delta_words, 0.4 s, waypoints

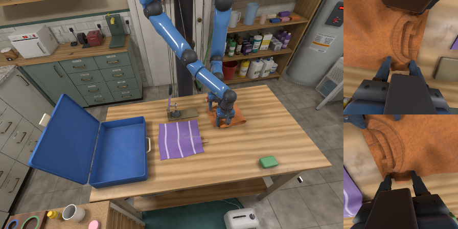R 251 808 605, 0 100 0, 100 0 8, 56. L 226 806 735, 3 99 -15, -100 2 -8, 51. Base. Camera 837, -6 75 65, 100 8 0

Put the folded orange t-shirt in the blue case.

R left 7 up 5 away 3 tipright 2 open 5 L left 4 up 5 away 6 tipnear 2 tipright 2 open 3 B500500500
